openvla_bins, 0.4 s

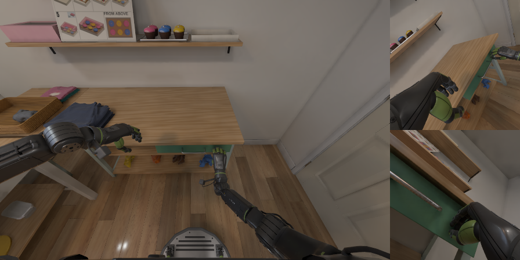R 121 133 812, -1 -38 93, 0 -93 -38, 4, tips 15 37 125, 21 57 124, 4 56 125, -12 57 122, -28 59 109. L -254 60 537, 8 57 82, -48 74 -47, 38, tips 15 -20 124, 21 -73 126, 5 -74 125, -13 -73 122, -28 -75 109. Base. Head 0 46. Camera 1432, 0 -70 -72

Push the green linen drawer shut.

128 131 125 129 127 127 28 128 128 128 128 128 129 128 128 128 128 128 128 128 128 128 128 128 127 128 128 128 102 128 128 128 128 128 128 128 128 128 128 128 128 128 128 128 128 128 128 128 128
